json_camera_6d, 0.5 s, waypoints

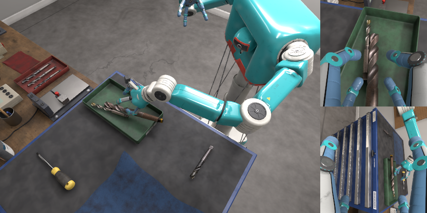R 151 -413 965, 10 99 -11, -91 5 -41, 126, tips 0 -73 123, 72 0 123, 0 72 123, -72 0 123. L -134 -19 843, -69 19 70, -19 -98 8, 55, tips 0 34 123, 34 0 123, 0 -34 123, -33 0 123. Camera 773, 0 -57 -82
{"right": {"position": [0.151, -0.413, 0.965], "rotation": [0.400, -0.146, -0.905, -0.911, 0.049, -0.411], "gripper": 0.126, "thumb": [0.000, -0.073, 0.123], "index": [0.072, 0.000, 0.123], "middle": [0.000, 0.072, 0.123], "ring": [-0.072, 0.000, 0.123]}, "left": {"position": [-0.134, -0.019, 0.843], "rotation": [-0.697, 0.074, -0.713, -0.185, -0.979, 0.080], "gripper": 0.055, "thumb": [0.000, 0.034, 0.123], "index": [0.034, 0.000, 0.123], "middle": [0.000, -0.034, 0.123], "ring": [-0.033, 0.000, 0.123]}}

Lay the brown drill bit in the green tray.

{"right": {"position": [0.151, -0.413, 0.965], "rotation": [0.401, -0.146, -0.904, -0.910, 0.049, -0.411], "gripper": 0.126, "thumb": [0.000, -0.073, 0.123], "index": [0.072, 0.000, 0.123], "middle": [0.000, 0.072, 0.123], "ring": [-0.072, 0.000, 0.123]}, "left": {"position": [-0.134, 0.009, 0.873], "rotation": [-0.749, 0.100, -0.654, -0.196, -0.978, 0.075], "gripper": 0.054, "thumb": [0.000, 0.034, 0.123], "index": [0.033, 0.000, 0.123], "middle": [0.000, -0.033, 0.123], "ring": [-0.033, 0.000, 0.123]}}
